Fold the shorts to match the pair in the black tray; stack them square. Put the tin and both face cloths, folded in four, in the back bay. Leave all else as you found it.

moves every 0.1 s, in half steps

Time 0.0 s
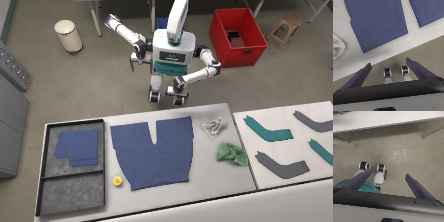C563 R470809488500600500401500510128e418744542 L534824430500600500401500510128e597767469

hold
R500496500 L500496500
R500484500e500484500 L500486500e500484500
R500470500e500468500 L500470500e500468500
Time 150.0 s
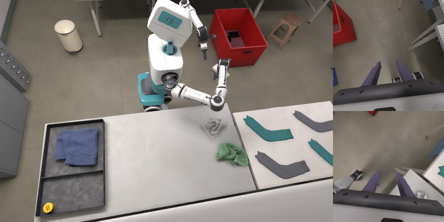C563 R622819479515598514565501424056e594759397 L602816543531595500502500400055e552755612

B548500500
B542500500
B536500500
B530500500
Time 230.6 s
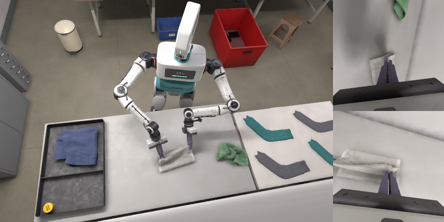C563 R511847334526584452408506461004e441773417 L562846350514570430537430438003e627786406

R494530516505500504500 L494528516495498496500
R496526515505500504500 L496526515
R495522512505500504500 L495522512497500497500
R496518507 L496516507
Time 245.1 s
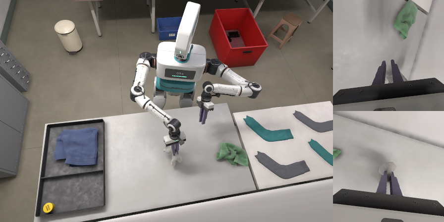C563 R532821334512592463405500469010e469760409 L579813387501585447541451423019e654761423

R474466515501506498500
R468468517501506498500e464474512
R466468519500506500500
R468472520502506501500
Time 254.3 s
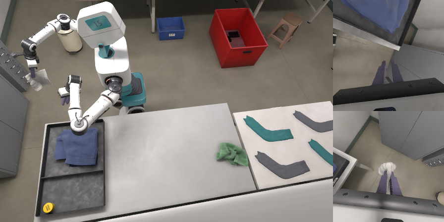C563 R280800461466592481452500588010e335749541 L340813416449585486436452441019e394761353

B500500510
R500500500 B500500517
B501500524
R501500498 L501500498 B502500530
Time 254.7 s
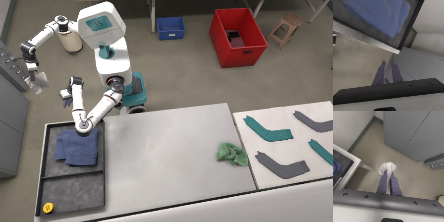C563 R282800452467592479447500585010e332749536 L344813411450585483439451437019e400761352

B502500536
B502500542
B502500548
R501498498500498500500 L501500498 B503500554
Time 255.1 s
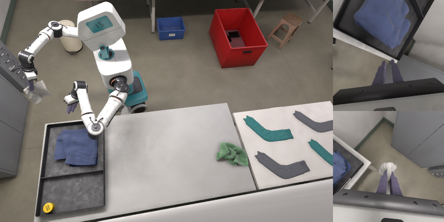C563 R286800431470592475436500577010e325749522 L354813399453585476448451429019e416761348

B503500559
B503501563
R501500498 B503501567
R501500498500496500500 B503500571
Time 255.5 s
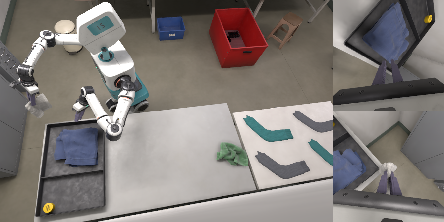C563 R298800402476592470422500563010e318749500 L371813384458585467464451421019e442761347

B503500574
B503500576
L501500498500498500500 B503500579
B503500581
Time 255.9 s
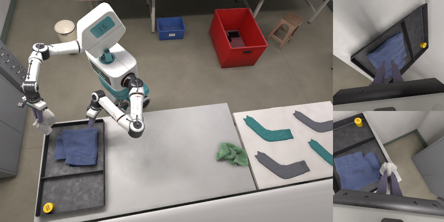C563 R319800372484592465409500541010e316749472 L395813371468585458484451414019e472761352

B504500582
B504500583
B504501583
B504501582
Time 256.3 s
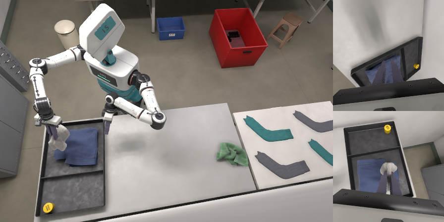C563 R350800346494592462401500517010e321749442 L422813364480585451507451413019e502761366

B503500581
B503500580
B503500578
B504500575
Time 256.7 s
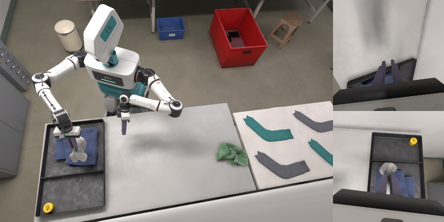C563 R384800329503592462400500492010e332749415 L450813365492585448528451417019e527761386

L499500502 B503500572
B503500569
B503501565
B503501560
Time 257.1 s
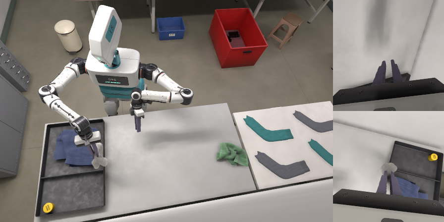C563 R415800322511592463404500472010e348749395 L472813371503585447544451425019e543761407

B502500554
B502500549
B502500544
B502500539
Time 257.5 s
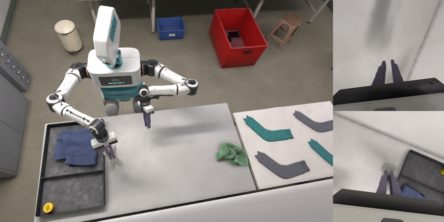C563 R438800321516592465409500458010e361749382 L487813377511585448555451432019e553761425

B501500533
R497500500 L498500499 B501500526
B501500519
L498500499 B501500512
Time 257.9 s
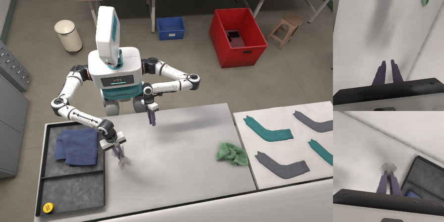C563 R449800321519592467413500451010e369749376 L494813381515585449560451436019e556761435

R497500500 L498500499501502498500 B500500506
hold
L500500500500500500500
L500500500
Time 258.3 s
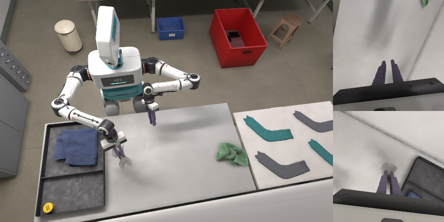C563 R450800322519592467413500451010e370749376 L495813382515585449559451436019e557761436

hold
hold
hold
hold
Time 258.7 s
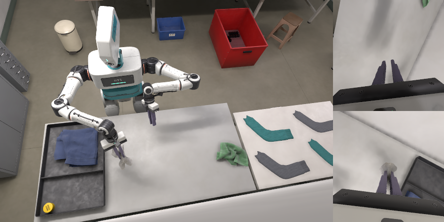C563 R450800322519592467413500451010e370749376 L495813382515585449560451436019e557761436

hold
hold
hold
hold
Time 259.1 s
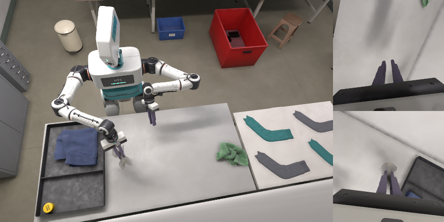C563 R450800322519592467413500451010e370749376 L495813382515585449560451436019e557761436

R493500496
R485500493500500500500
R475500490
R467500486499502502500
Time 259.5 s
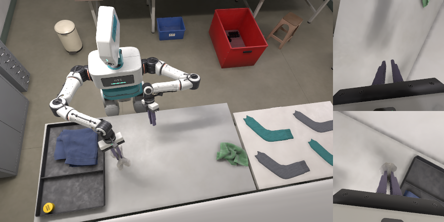C563 R446800320519592466412500452010e367749376 L495813382515585449560451436019e557761436

R461500481499504502500
R455500479500504503500
R448500478500504503500
R441500474499504502500
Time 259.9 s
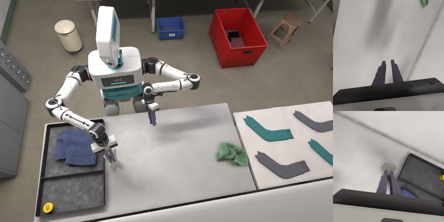C563 R435800315516592465411499455010e362750376 L495813382515585449560451436019e557761436

R439500473497504503500e462498508
R439500473497506503500
R441500474499506504500
R439502473499506504500
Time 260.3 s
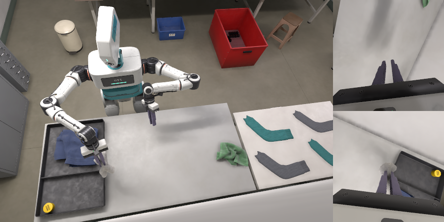C563 R422800309513592464409496459010e354751377 L495813382515585449560451436019e557761436

R438502472497508503500
R438502475497506503500
R438500475497506503500
R438500475499508504500e477498509
